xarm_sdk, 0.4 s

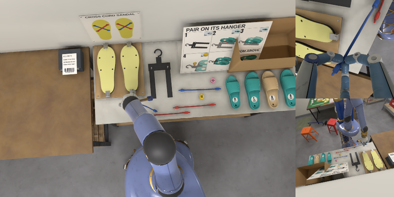R 458 29 894, 23 1 -97, -77 61 -18, 4, tips 0 -13 133, 7 5 133, -7 5 132. Base. Camera 230 20 2160, 16 -6 -98, -37 -93 -1
arm.set_servo_cartesian([458.2, 29.2, 893.8, -169.6, 8.6, -126.7])
arm.set_gripper_position(24)
arm.move_thumb(0.0, -12.8, 133.1)
arm.move_index(6.5, 5.2, 132.6)
arm.move_middle(-7.3, 5.1, 132.0)
base.move(0.0, 0.0, 0.0)

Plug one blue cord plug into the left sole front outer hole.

arm.set_servo_cartesian([481.0, 23.6, 934.5, -169.9, 21.8, -151.0])
arm.set_gripper_position(0)
arm.move_thumb(0.0, -8.8, 131.1)
arm.move_index(3.5, 2.2, 129.6)
arm.move_middle(-4.4, 2.1, 130.0)
base.move(0.3, 0.2, 0.0)
